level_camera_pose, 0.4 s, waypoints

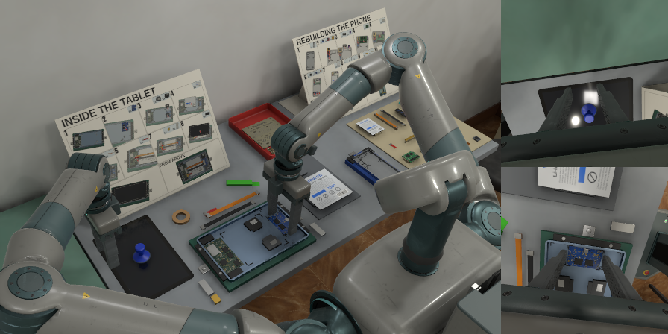R 114 995 914, 0 100 0, 59 0 -80, 73. L -303 953 756, 0 100 -1, -59 1 81, 50. Camera 1022, 2 66 75, 100 -3 0
R528749478500600500559500420073 L424738439500600499441501581050

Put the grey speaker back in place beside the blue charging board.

R528744477500600500573500431073 L424738439500600499441500581050
